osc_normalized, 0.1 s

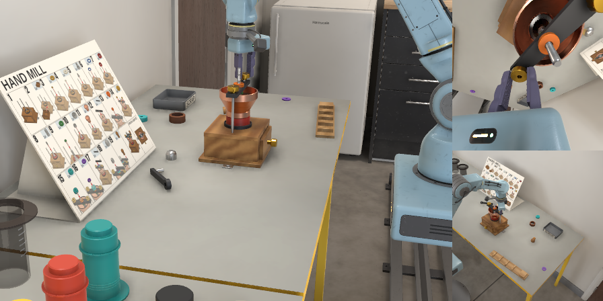R 568 -50 950, 0 0 -100, 59 81 0, 26. Base. Camera 230 1432 1312, 23 -91 -35, -97 -25 2

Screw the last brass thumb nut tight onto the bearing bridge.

[0.011, -0.013, 0.000, -0.006, 0.010, -0.332, 0.99, 0.000, 0.000, 0.000]
